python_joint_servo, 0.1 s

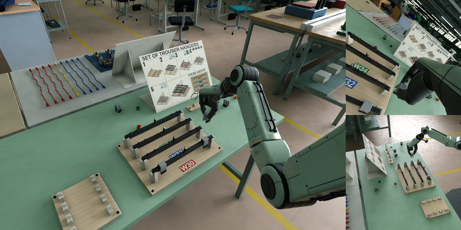R joints -6 13 101 14 -79 -22, 630 123 148, 0 -1 -100, 87 50 0, 5, tips 19 38 148, 21 71 150, 8 54 76, -14 52 68. Torso joints 769. Base. Camera -66 297 709, 77 -3 -63, -2 -100 2
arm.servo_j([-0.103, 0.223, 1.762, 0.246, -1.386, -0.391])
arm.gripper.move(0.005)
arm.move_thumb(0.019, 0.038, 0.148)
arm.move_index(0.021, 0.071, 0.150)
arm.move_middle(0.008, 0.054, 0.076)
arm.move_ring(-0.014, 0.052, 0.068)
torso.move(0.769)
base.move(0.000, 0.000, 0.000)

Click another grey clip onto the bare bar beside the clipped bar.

arm.servo_j([-0.192, 0.188, 1.801, 0.227, -1.379, -0.345])
arm.gripper.move(0.000)
arm.move_thumb(0.021, 0.053, 0.144)
arm.move_index(0.023, 0.057, 0.145)
arm.move_middle(0.008, 0.053, 0.077)
